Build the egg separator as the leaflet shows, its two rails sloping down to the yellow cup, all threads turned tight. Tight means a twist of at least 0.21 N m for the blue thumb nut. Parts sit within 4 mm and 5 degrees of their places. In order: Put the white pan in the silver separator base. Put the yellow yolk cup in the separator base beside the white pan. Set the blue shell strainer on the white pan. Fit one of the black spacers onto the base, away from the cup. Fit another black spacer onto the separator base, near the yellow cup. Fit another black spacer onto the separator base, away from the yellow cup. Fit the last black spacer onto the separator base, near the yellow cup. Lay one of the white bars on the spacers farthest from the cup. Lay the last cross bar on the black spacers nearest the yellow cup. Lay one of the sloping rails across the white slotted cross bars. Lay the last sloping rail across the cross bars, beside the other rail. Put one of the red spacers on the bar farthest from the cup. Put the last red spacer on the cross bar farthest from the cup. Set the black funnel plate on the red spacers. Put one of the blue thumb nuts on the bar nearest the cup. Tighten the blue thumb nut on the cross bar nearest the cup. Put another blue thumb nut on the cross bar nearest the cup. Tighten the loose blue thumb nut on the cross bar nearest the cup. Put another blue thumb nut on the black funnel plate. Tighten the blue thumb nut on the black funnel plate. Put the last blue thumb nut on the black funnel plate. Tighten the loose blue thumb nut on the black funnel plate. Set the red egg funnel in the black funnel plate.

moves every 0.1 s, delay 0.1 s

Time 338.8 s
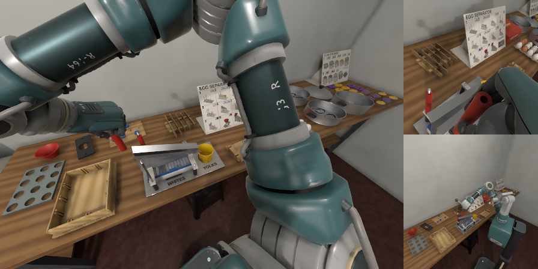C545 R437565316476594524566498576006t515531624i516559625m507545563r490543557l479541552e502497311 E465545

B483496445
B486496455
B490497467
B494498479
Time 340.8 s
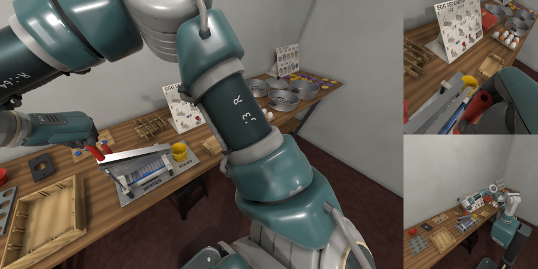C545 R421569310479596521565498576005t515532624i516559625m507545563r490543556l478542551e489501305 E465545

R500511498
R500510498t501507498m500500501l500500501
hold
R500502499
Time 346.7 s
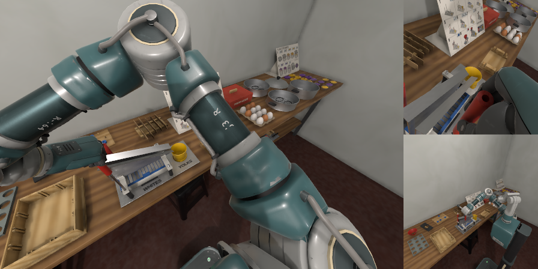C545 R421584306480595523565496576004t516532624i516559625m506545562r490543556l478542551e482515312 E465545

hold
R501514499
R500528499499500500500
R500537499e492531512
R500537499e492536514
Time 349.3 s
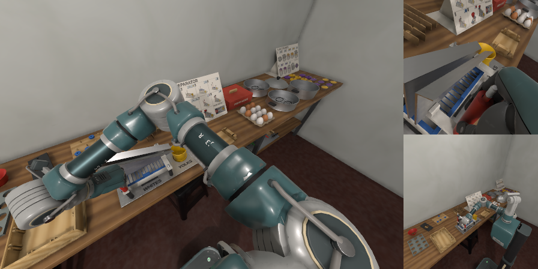C545 R421618306479596521565497576008t516530624i516561625m506545562r490543556l478542551e476547320 E465545

Rt499495500r500499504l500499503
Rm500499510r500497504l501498506
Rr500498505l500500504
Rm500500507r500499505l500500503
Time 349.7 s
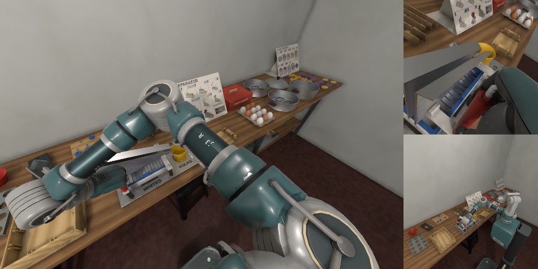C545 R421618306479596521565497576017t515524624i515569625m506543568r490541560l478540554e476547320 E465545

Rm500501508r500501503l500500502
R500499499m500502507r500500502
R501497499r500500502
R503488496m500501503l501500501e502486499
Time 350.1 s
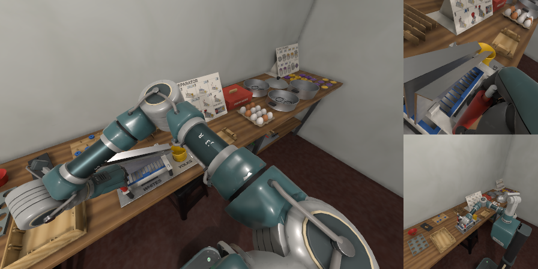C545 R421618306479595521565497576018t515524624i515570625m506544578r490540565l478540558e476547320 E465545

R505474493m500501499e502469495
R506462492m500500497e504460493
R505457493m500500496l500499501e507455491
R503466495e506464491
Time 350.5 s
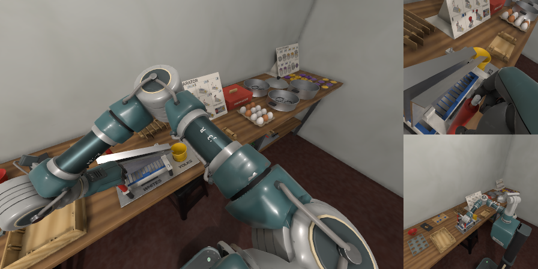C545 R423609304479595521565497576018t515524624i515569625m506545578r490540566l479540559e477536318 E465545

R501482497m500499498e503480494
hold
Rm500499499
R500500499m500499499
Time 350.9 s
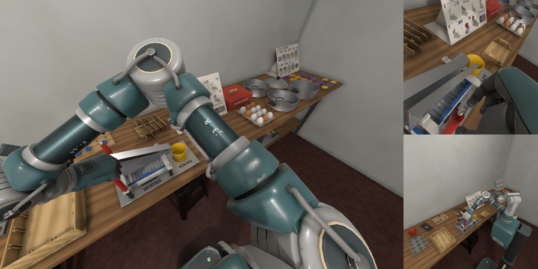C545 R423600303480596521565497576018t515524624i515569625m506544575r490540566l479539560e479527316 E465545

Ri500501500
Rt500496501i500506502m499500504
Rt499486502i502516502m499504521
Rt500474500i504527500m498527542
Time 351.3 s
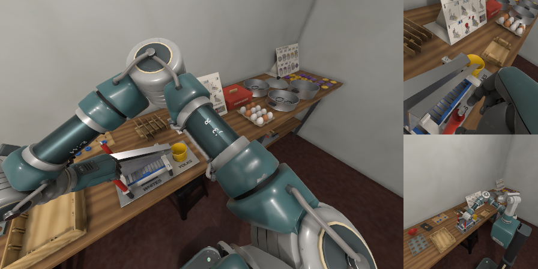C545 R423600303480596521565497576022t515521625i515574627m506543578r490540566l479539560e479527316 E465545

Rt500470498i507525498m499551543
Rt500478497i506518497m500554526
Ri504510498m502533507
Rm502516500
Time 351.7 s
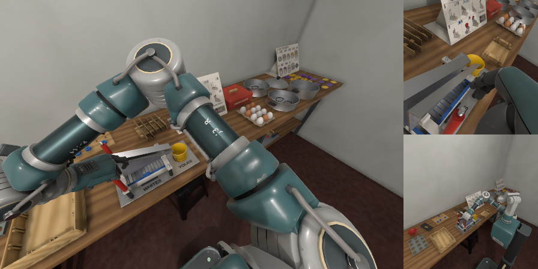C545 R423600303480596521565497576095t515489623i522603625m505597626r490540566l479539560e479527316 E465545

hold
R500496499
R500476499e506476492
R502455500e514455485
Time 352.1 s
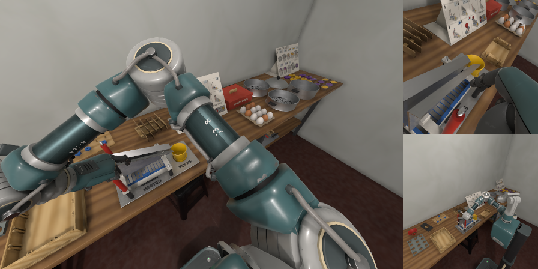C545 R423599303480596521565497576096t515488623i523604625m506606626r490540566l479539560e479526316 E465545

R509448509499501500500e524452488
R517457521498503499500e532469502
R526475536497505499500e537487516
R532490544497506498500e539498523
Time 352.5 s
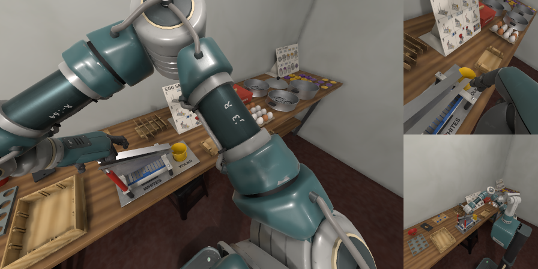C545 R428580310481596521567497574096t515488623i523604625m506606626r490540566l479539560e487510313 E465545

R535499547497506498500e540501523
R535500547497506498500e539494514
R535499546497507498500e538493510
R534498545497507498500
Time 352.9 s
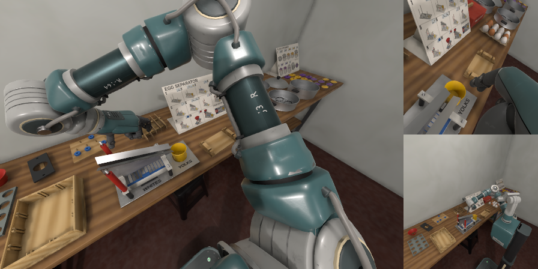C545 R441580328485597517573499569096t515488623i523604625m506606626r490540566l479539560e504509320 E465545

R534499546497506498500
R534500547497506498500
R535500547497507498500
R534499545498507498500
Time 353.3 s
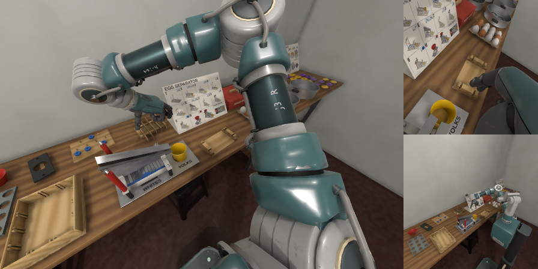C545 R455580348489598513579501562096t515488623i523604625m506606626r490540566l479539560e518510325 E465545

R534499545498507498500e525507506
R534499546498506498500e523509506
R535499546497506498500e522514508
R535499546497506498500
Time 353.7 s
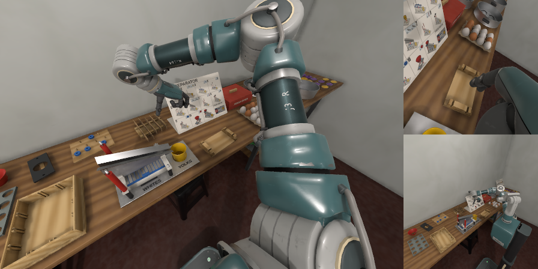C545 R469580367492599510584501555096t515488623i523604625m506606626r490540566l479539560e529513328 E465545

R535499546497507498500
R534499546498507498500
R534499545498506498500
R534499545498506498500
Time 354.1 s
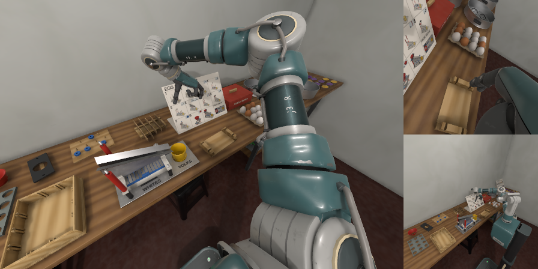C546 R483580386496600506589501546096t515488623i523604625m506606626r490540566l479539560e535519331 E465545

R534499545498507499500
R534499545498507498500
R533499545498506498500
R530499542498505498500
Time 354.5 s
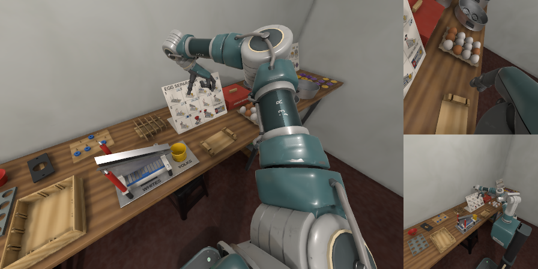C546 R497580405499600502592501538096t515488623i523604625m506606626r490540566l479539560e533524333 E465545

R520499527499504499500
hold
R500498499501500500500
hold
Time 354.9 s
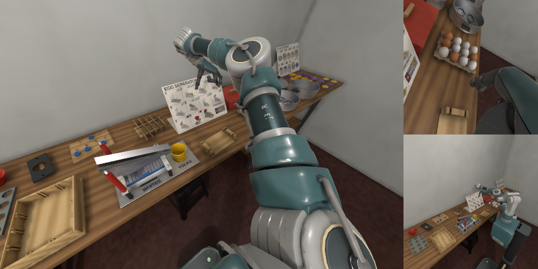C546 R504580415500600499594500534096t515488623i523604625m506606626r490540566l479539560e526529335 E465545

hold
B501502501
B504510507
B508523515
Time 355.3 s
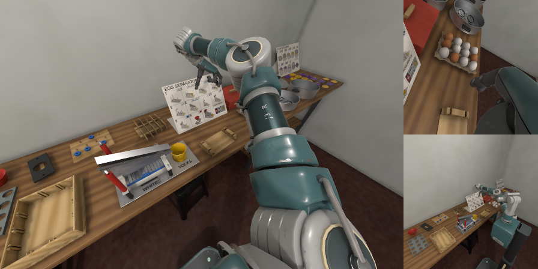C546 R504580415500600500594500534096t515488623i523604625m506606626r490540566l479539560e526529335 E465545

B513536523
B517547530
B520556536
B521562539
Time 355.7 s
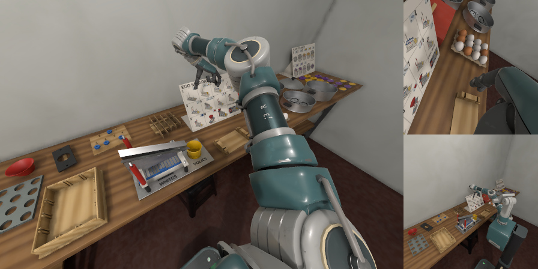C546 R503580415500600500594500534096t515488623i523604625m506606626r490540566l479539560e529529335 E465545

B521564540
B521563540
B520560539
B519554535
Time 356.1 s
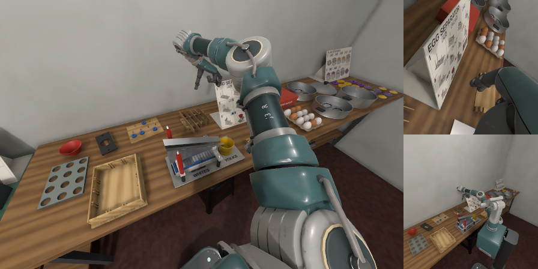C546 R504580415500600500594500534096t515488623i523604625m506606626r490540566l479539560e531529335 E465545

B516545529
B512533522
B507520514
B503509506
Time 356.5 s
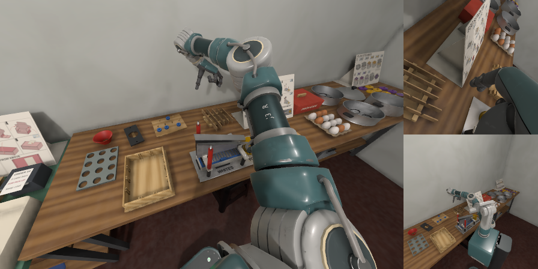C546 R505580415500600500594500534096t515488623i523604625m506606626r490540566l479539560e530529335 E465545

B505507505
R501500498 B511515511
B520527520
B527539529
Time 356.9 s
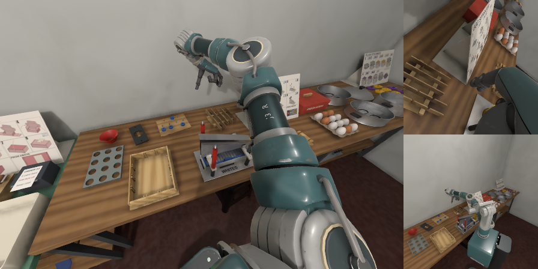C546 R504580415499600500594501534096t515488623i523604625m506606626r490540566l479539560e526529335 E465545

B533548535
B536554539
B538557541
B538557541
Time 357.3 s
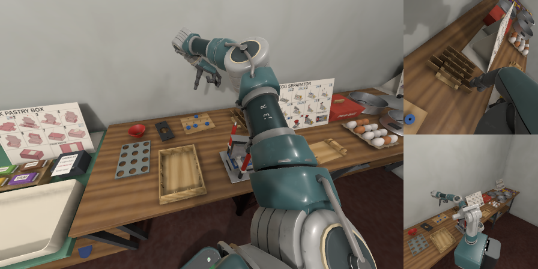C546 R503580415500600500594500534096t515488623i523604625m506606626r490540566l479539560e531529334 E465545

B537554539
B533549536
B528541531
B522532524
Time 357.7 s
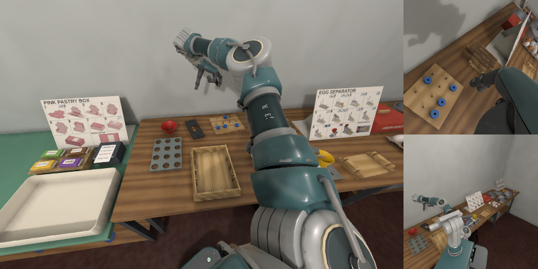C546 R505580415500600500594500534096t515488623i523604625m506606626r490540566l479539560e532529334 E465545

B515522516
B507511508
hold
hold
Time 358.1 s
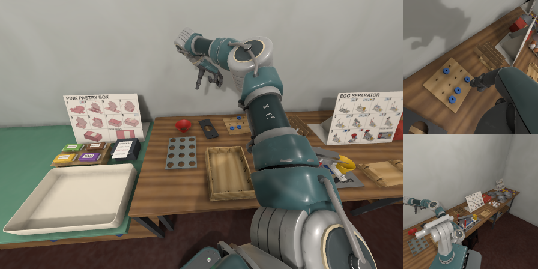C546 R506580415500600500594500534096t515488623i523604625m506606626r490540566l479539560e529529335 E465545

hold
hold
hold
hold
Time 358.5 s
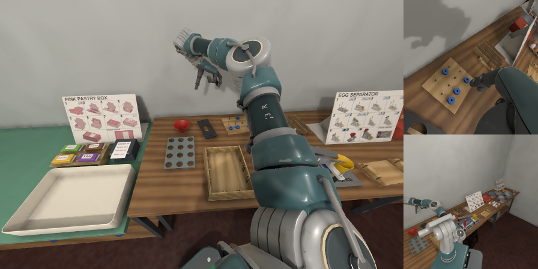C546 R504580415500600500594500534096t515488623i523604625m506606626r490540566l479539560e526529335 E465545

hold
hold
hold
hold
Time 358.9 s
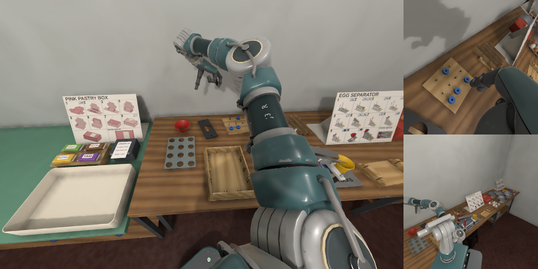C546 R504580415500600500594500534096t515488623i523604625m506606626r490540566l479539560e526529335 E465545

R500521497
R501544497
R502559498e506532509
R501557498
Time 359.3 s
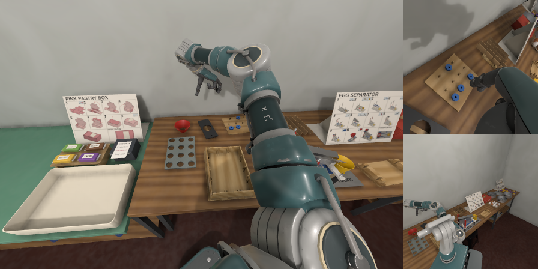C546 R505591415500600500594500534096t515488623i523604625m506606626r490540566l479539560e528533336 E465545

R501556497
R500555497501501500500
R501555497
R501553498
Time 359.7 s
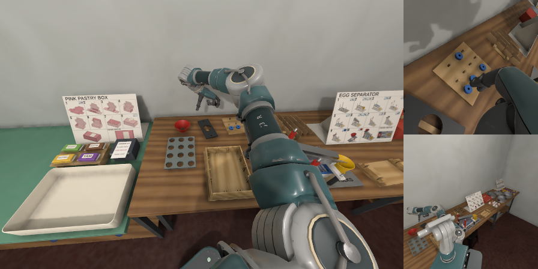C546 R505614414500600500594500533096t515488623i523604625m506606626r490540566l479539560e529544339 E465545

R501546498
R501539497
R501531497
R501524498
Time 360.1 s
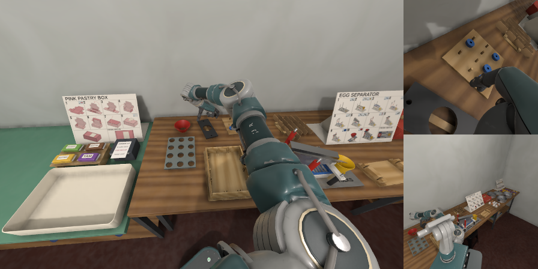C546 R505633414500600500594500533096t515488623i523604625m506606626r490540566l479539560e526554339 E465545

R500513498
hold
hold
hold
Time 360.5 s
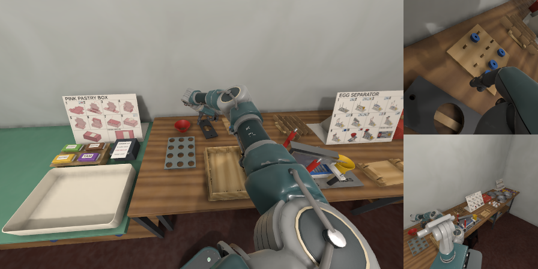C546 R505638414499600500594500533096t515488623i523604625m506606626r490540566l479539560e525558339 E465545

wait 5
R500509500500500499500
R501519501
R500524501
R500519500
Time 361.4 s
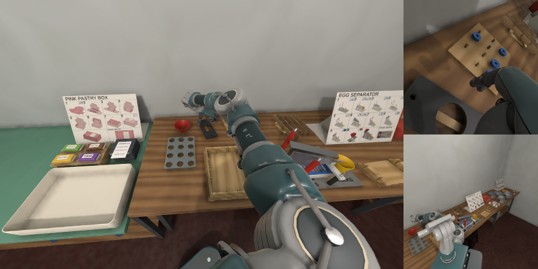C546 R506642414500600500594500533096t515488623i523604625m506606626r490540566l479539560e522562339 E465545

R500515498
R500511497
R500510497
R500509497500499500500
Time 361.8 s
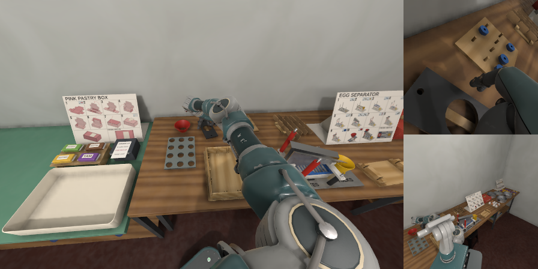C546 R506649415500600500594500533096t515488623i523604625m506606626r490540566l479539560e519568338 E465545

R501506498
hold
hold
R500499497
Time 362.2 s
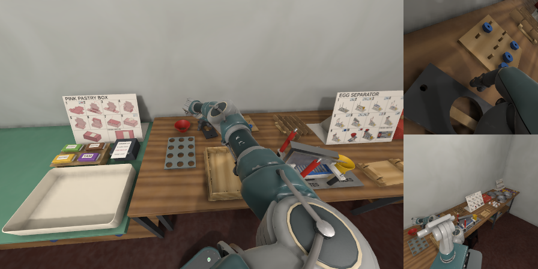C546 R506652415500600500594500534096t515488623i523604625m506606626r490540566l479539560e517570337 E465545

hold
Rt500510502i501494501m500495500
Rt500515502i501489501m500489500
R500498497t500514501i500490500m500489500
Rt500510500m500489500
Rt500497499i500506499
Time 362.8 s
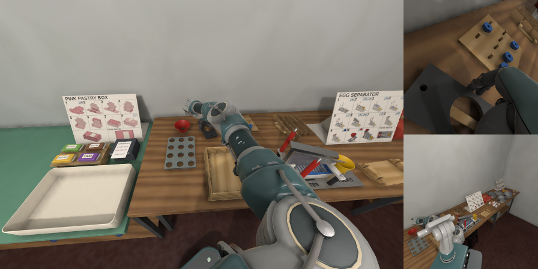C546 R506652415500600500594500534079t515501625i524594626m506596625r490540566l479539560e517570337 E465545

Rt501503501i500500501m500499500r500500499l500500499
Rt500512501i500496501m500497500r500500497l501500497
Rt500519501i499491501m500496500
Rt500516500m500493499r500500497l501501497
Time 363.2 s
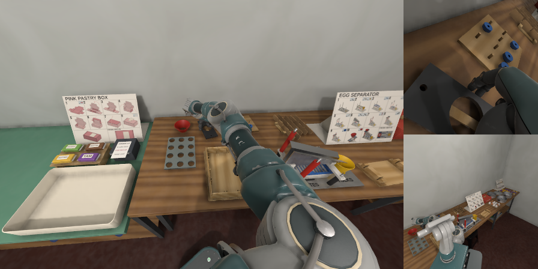C546 R506652415500600500594500534077t515502625i524595626m506594626r490540565l479539558e518570337 E465545

Rm500491500r500500497l501500497
Ri500493501r500500497l500500498
Rm500491500r500500497l500500498
Rr500500497l500500498
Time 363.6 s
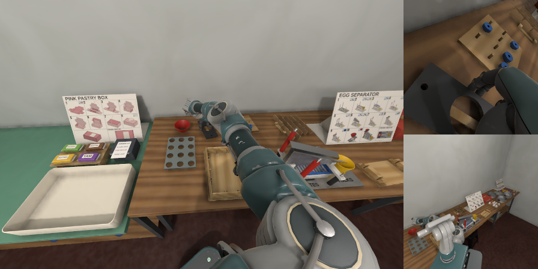C546 R506652415500600500594500534075t515504625i523594626m506594626r490540561l479539555e518570337 E465545

E498500
Rr500501498l500501498 E481500
E452500
E420500
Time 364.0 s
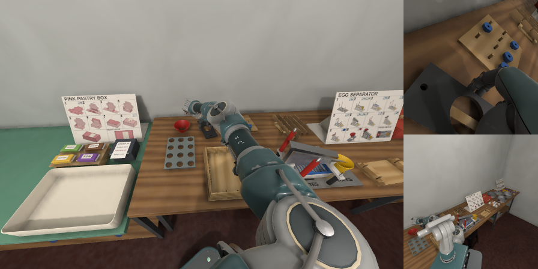C546 R503652415500600500594500535075t515504625i524594626m506594626r490540558l479540553e516570337 E464545

Rr499501499l500501499 E399500
E400500
E422500
Rr500502499l500501500
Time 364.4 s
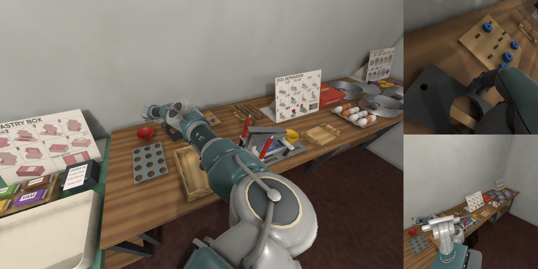C546 R440652406500600500576500565075t515504625i524594626m506594626r490541557l478541551e478570337 E444545

hold
hold
hold
hold
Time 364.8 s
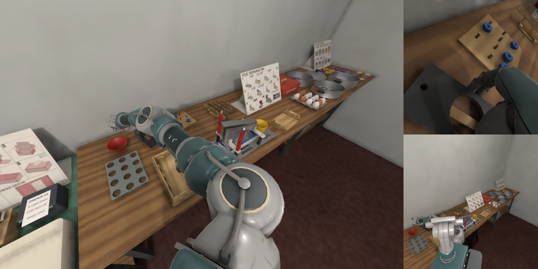C546 R413652394501600500565500576075t515504625i524594626m506594626r490543556l478542551e462570333 E435545

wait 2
R501488498
R502475498
R502458498
R503447497
